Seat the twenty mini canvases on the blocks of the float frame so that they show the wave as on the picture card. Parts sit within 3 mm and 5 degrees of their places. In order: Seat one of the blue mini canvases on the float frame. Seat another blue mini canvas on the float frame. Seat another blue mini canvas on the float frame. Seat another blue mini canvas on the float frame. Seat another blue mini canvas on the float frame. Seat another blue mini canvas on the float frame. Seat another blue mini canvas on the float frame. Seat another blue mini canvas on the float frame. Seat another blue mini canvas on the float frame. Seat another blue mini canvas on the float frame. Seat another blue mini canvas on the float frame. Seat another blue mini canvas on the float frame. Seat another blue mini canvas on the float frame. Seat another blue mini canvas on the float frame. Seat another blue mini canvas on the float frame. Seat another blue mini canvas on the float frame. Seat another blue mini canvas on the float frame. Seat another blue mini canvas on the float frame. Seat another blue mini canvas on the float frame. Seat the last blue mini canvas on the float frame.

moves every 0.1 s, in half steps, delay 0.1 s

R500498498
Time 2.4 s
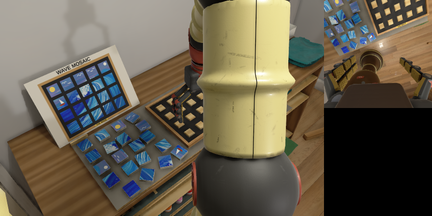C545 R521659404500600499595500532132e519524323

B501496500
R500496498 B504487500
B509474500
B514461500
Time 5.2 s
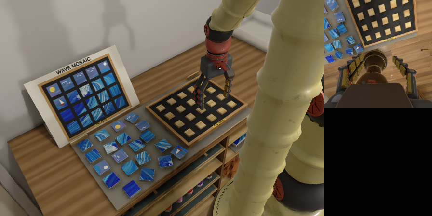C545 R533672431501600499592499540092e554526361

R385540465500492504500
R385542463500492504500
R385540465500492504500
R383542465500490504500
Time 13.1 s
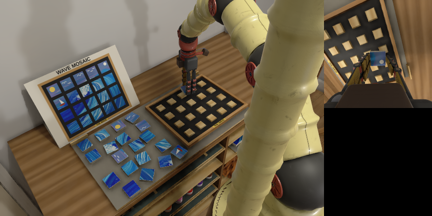C545 R521710498500600498463501593050e541576417

R581512582502468498500
R564514566504474498500
R540514542504482500500
R520508520
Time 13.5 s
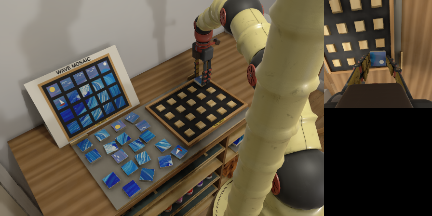C545 R538713516500600499442501582050e550589426

R506502505
hold
R496496498500500498500
hold
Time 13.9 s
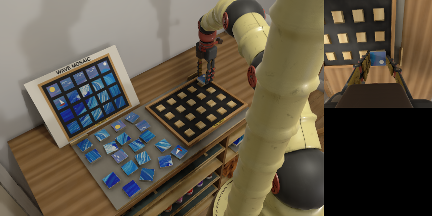C545 R541714518500600500439500580050e551592427

hold
R498496498
R496496500
R492494501500498500500
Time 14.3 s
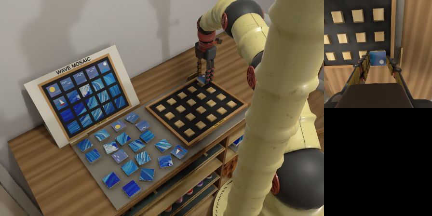C545 R541715519501600500439501580050e551592427

R490496501
R490496501
hold
hold
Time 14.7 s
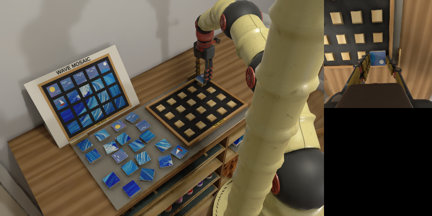C545 R539715520501600499439501579050e550594427

hold
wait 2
R498496498
R498496496
R498496496
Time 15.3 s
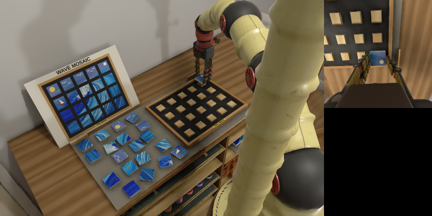C545 R538714520501600499439501579050e550594427

hold
hold
R500504498
R500512498
R500520496
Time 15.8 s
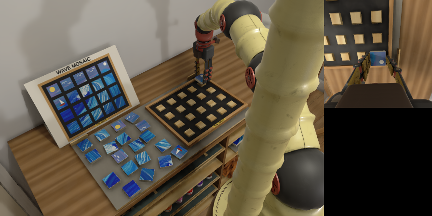C545 R538715520501600500439501579050e550594427

R500522498
R500520496
R500516496
R500508498
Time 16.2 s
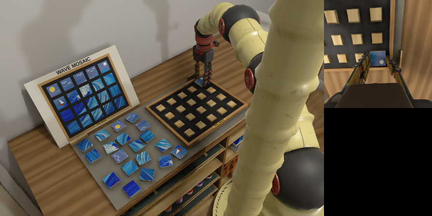C545 R538720519501600499439501579050e549598428

R500506496500500500510
hold
hold
hold
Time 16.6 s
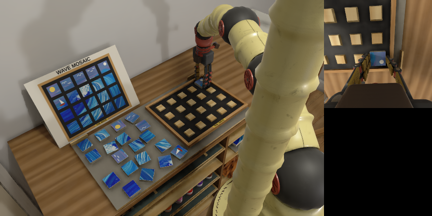C545 R538721520501600499439501579051e549599429

hold
R500496498502500500492
hold
hold
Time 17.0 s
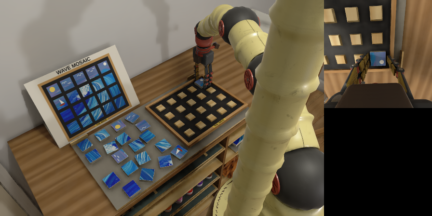C545 R538722519501600500439501579060e549598429

hold
hold
hold
hold
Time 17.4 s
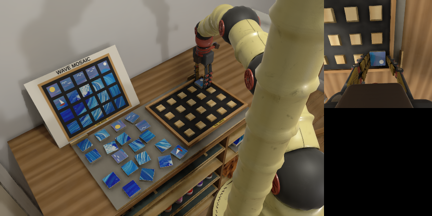C545 R538722520501600500439500579052e550598429

hold
hold
hold
R500478496
R498462496
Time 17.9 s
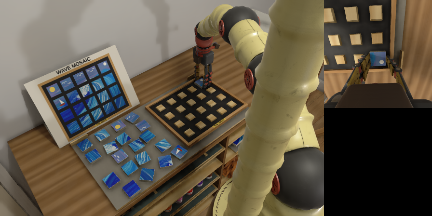C545 R538722519501600500439500579052e549598429

R494452495
R485460487498500500507
R460466472
R436472456
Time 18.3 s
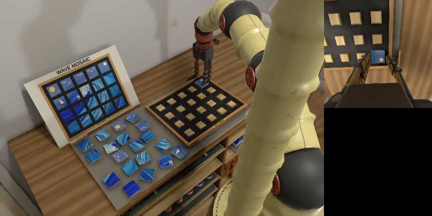C545 R537714519501600500439500579053e549593427

R409478439
R394484428
R385490421
R385494423
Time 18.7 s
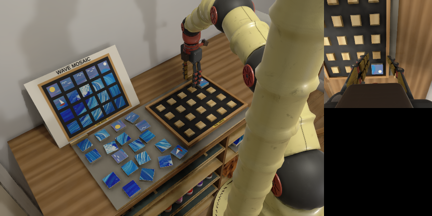C545 R521711508501600500439501579060e540584421

R387496423500498502500
R389498423
R389496423
R389496423
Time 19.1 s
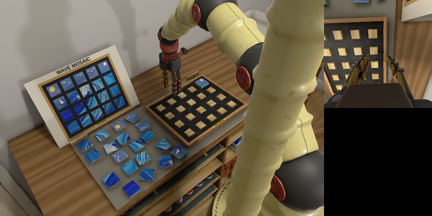C545 R497710493501600500438500579060e528577413

R389496421
R389496423
R388496425
R389498423
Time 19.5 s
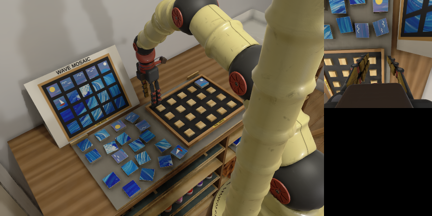C545 R474710478501600500438501579060e515575405

R389504423
R392510426
R408520435
R426524449
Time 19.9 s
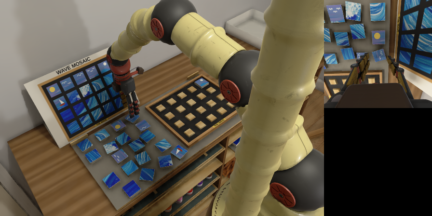C545 R451712463501600500438501579060e502577398

R455522468
R477516484
R494504495
hold
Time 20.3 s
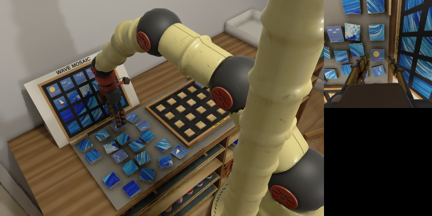C545 R439717455501600500438501579060e495581395

R504496498
hold
hold
hold
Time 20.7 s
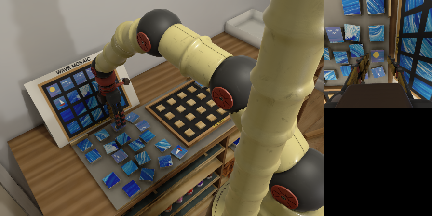C545 R439717455501600500438501578060e495581395

hold
R504496500
hold
R504496500
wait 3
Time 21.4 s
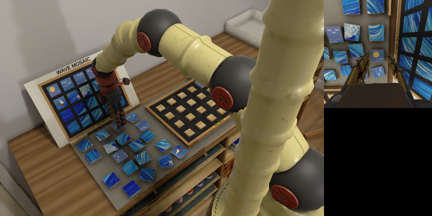C545 R439717456501600500438501579060e495581395

R504506496500502500500
R506518497
R506528497500502500500
R504526498
R504520498
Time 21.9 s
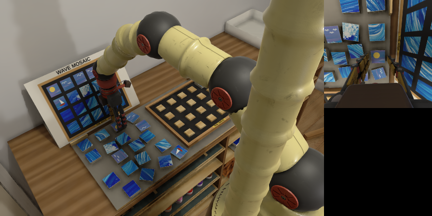C545 R440721455501600500439501579060e495584396

R504512498
R502504498
hold
hold
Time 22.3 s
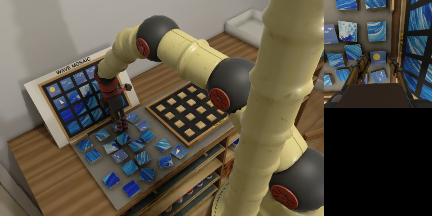C545 R440725455501600500439501579060e494586396

R502496498500500500488
hold
hold
hold
hold
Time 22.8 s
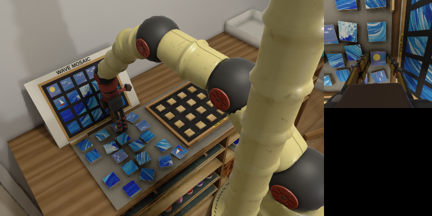C545 R440725455501600499439501579053e494586396

hold
R502496500500500502495
hold
hold
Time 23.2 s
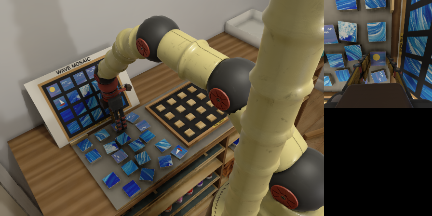C545 R440725455500600499439501579050e494586396

hold
R502478498
R504460498502502500500
R506446501502504500500
R516450501500510498500
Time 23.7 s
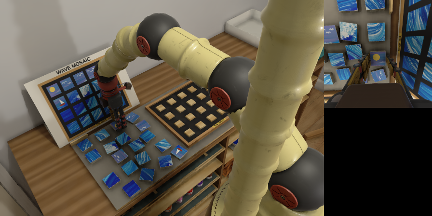C545 R440721456500600500440500580050e495583396

R531454513498526500500
R550460523498546500500
R569470533498562500500
R581478540500574500500
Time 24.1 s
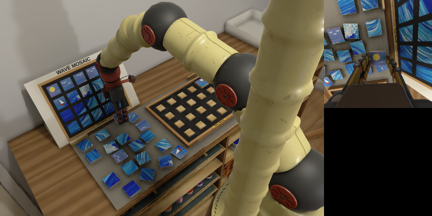C545 R447712459500600500460501591050e502575396

R587488540500578500500
R586494542500580500500
R587496540500580498500
R586498542500580498500
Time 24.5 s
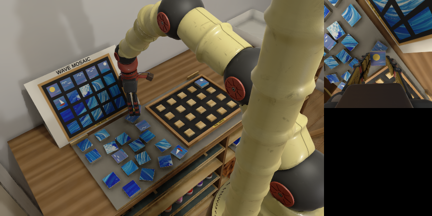C545 R464710467500600499514501599050e511573401

R584500542500580500500
R583504540500578500500
R573510535502568500500
R560514528502554498500
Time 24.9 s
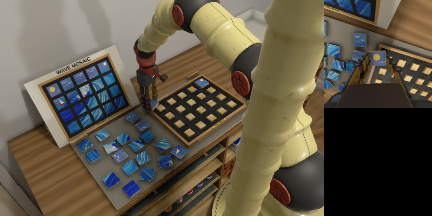C545 R479711474500600499559501581050e518573405

R539514516500536498500
R521510508500518500500
R508504501502506500500
hold
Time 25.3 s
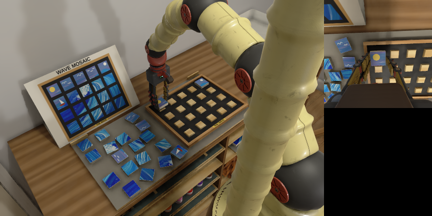C545 R487714479500600499579501561050e522575408

R502496498
hold
hold
R500504498
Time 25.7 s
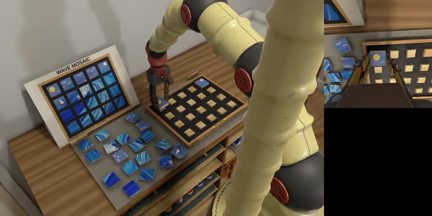C545 R487715479500600500579500561050e522575408

R498512498
R498518498
R500518500
R502516500
